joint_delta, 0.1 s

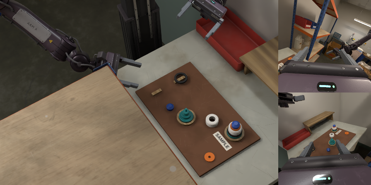R joints -8 86 -58 120 13 24 -134, 316 -174 235, 43 82 -37, 85 -50 -13, 77. L joints -37 0 20 136 -76 5 -149, 316 57 379, 48 -88 -7, -82 -47 31, 110. Torso joints 905. Base. Camera 1231 -412 1429, -57 15 -81, 38 92 -10

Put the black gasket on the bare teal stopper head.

R510437494532424354439500 B500500500
